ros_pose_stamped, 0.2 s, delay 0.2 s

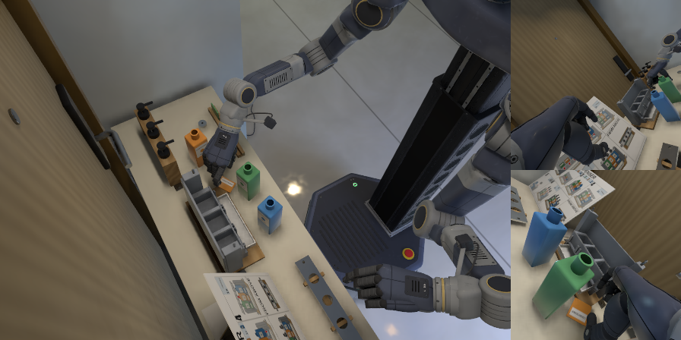R 523 -183 66, 15 12 -98, 79 58 19, 31, tips 15 16 109, 15 80 114, 6 44 74, -10 40 66, -21 39 59. L 438 264 254, 44 -37 -82, -63 53 -57, 26, tips 15 -19 124, 15 -75 125, 6 -43 74, -10 -41 66, -21 -39 60. Base. Camera 707 345 1058, -23 -44 -87, -87 49 -1
right_pose: {position: {x: 0.5232, y: -0.1831, z: 0.0661}, orientation: {x: 0.449, y: 0.888, z: 0.088, w: 0.042}}
right_gripper: {position: 0.0310}
right_thumb: {thumb_x: 0.0150, thumb_y: 0.0159, thumb_z: 0.1094}
right_index: {index_x: 0.0152, index_y: 0.0799, index_z: 0.1141}
right_middle: {middle_x: 0.0061, middle_y: 0.0439, middle_z: 0.0741}
right_ring: {ring_x: -0.0104, ring_y: 0.0400, ring_z: 0.0658}
right_little: {little_x: -0.0213, little_y: 0.0390, little_z: 0.0592}
left_pose: {position: {x: 0.4384, y: 0.2643, z: 0.2544}, orientation: {x: -0.403, y: 0.864, z: -0.273, w: 0.127}}
left_gripper: {position: 0.0258}
left_thumb: {thumb_x: 0.0151, thumb_y: -0.0186, thumb_z: 0.1244}
left_index: {index_x: 0.0149, index_y: -0.0753, index_z: 0.1254}
left_middle: {middle_x: 0.0062, middle_y: -0.0434, middle_z: 0.0744}
left_ring: {ring_x: -0.0097, ring_y: -0.0406, ring_z: 0.0662}
left_little: {little_x: -0.0212, little_y: -0.0392, little_z: 0.0599}
base: {forward: 0.0000, left: 0.0000, turn_left: 0.000}

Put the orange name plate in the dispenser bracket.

right_pose: {position: {x: 0.5229, y: -0.1832, z: 0.0428}, orientation: {x: 0.449, y: 0.888, z: 0.088, w: 0.042}}
right_gripper: {position: 0.0322}
right_thumb: {thumb_x: 0.0152, thumb_y: 0.0139, thumb_z: 0.1083}
right_index: {index_x: 0.0154, index_y: 0.0792, index_z: 0.1093}
right_middle: {middle_x: 0.0061, middle_y: 0.0436, middle_z: 0.0741}
right_ring: {ring_x: -0.0093, ring_y: 0.0400, ring_z: 0.0658}
right_little: {little_x: -0.0208, little_y: 0.0392, little_z: 0.0591}
left_pose: {position: {x: 0.4383, y: 0.2642, z: 0.2545}, orientation: {x: -0.403, y: 0.864, z: -0.273, w: 0.127}}
left_gripper: {position: 0.0259}
left_thumb: {thumb_x: 0.0152, thumb_y: -0.0184, thumb_z: 0.1244}
left_index: {index_x: 0.0144, index_y: -0.0757, index_z: 0.1252}
left_middle: {middle_x: 0.0061, middle_y: -0.0435, middle_z: 0.0748}
left_ring: {ring_x: -0.0097, ring_y: -0.0407, ring_z: 0.0661}
left_little: {little_x: -0.0210, little_y: -0.0392, little_z: 0.0602}
base: {forward: 0.0001, left: 0.0000, turn_left: 0.000}
